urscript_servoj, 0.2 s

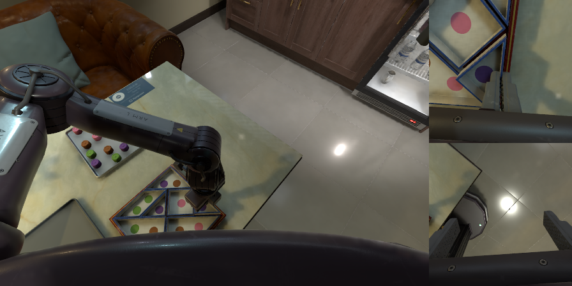R joints -15 146 11 83 -83 54 100, 457 -438 484, 1 0 -100, 0 -100 0, 110. L joints 81 13 -115 110 -68 -18 51, 305 17 54, 0 0 -100, 72 -70 0, 2. Torso joints 750. Base. Camera 123 -4 696, 52 -1 -86, -2 -100 0
servoj([-0.2604, 2.5519, 0.1848, 1.4519, -1.4563, 0.9492, 1.7484]) # right
rq_move(0) # right
servoj([1.4072, 0.2344, -1.9985, 1.9208, -1.1848, -0.3095, 0.8888]) # left
rq_move(250) # left
set_torso([0.750])
set_base([0.000, 0.000, 0.0000])

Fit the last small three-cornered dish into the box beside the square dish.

servoj([1.3791, 0.2293, -2.0195, 1.8882, -1.1560, -0.3322, 0.8597]) # left
rq_move(254) # left
set_base([0.000, 0.000, 0.0004])
